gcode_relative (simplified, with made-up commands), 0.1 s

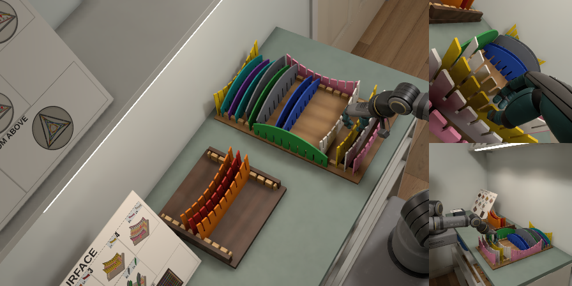R 356 -266 80, 5 0 -100, 100 0 5, 12, tips 12 27 104, 17 52 105, 3 52 105. Base. Camera 10 623 1453, 40 -40 -83, -83 -55 -14

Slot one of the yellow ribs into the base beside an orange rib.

G91 G1 X0.0 Y0.0 Z0.0 A0.0 B0.0 C0.0 S12.2
